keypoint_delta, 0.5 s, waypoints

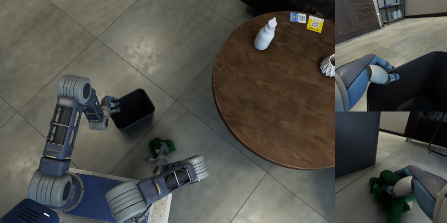R -32 1756 389, -45 78 44, 61 -9 79, 8, tips 16 30 104, 18 49 105, 3 52 104, -10 44 102. L -239 1526 571, 53 79 31, 51 0 -86, 0, tips 12 -32 105, 17 -43 106, 4 -43 106, -11 -43 103. Camera 1779, 2 95 32, 100 -2 0

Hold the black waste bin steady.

R571501493505499507495501494t502535480i499480491m501489495r500501501 L500500500t500487495i499505498m500505498r500501500
